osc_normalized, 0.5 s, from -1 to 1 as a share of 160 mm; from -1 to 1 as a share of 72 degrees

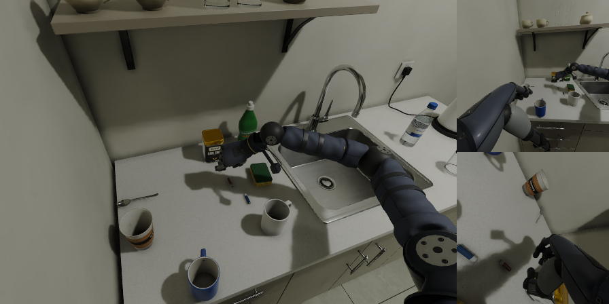R 591 -461 84, 31 -29 -90, 69 72 1, 12, tips 18 28 106, 18 67 108, 6 43 74, -10 40 66, -21 39 59. L 311 102 338, -5 -63 -77, -89 38 -25, 96, tips 15 12 123, 21 -106 124, 4 -106 125, -13 -107 122, -28 -104 102. Camera 363 110 731, 28 -68 -68, -91 -41 4

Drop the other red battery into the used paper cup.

[-0.020, -0.050, -0.120, 0.005, 0.004, -0.007, 0.73, 0.000, 0.000, 0.000, 0.000, 0.000, 0.000, 0.000, 0.000, 0.000, 0.000, 0.000, 0.000, 0.000, 0.000, 0.000, 0.000, 0.000, 0.000, 0.000, 0.000, 0.000, -1.00, 0.000, 0.000, 0.000, 0.000, 0.000, 0.000, 0.000, 0.000, 0.000, 0.000, 0.000, 0.000, 0.000, 0.000, 0.000]
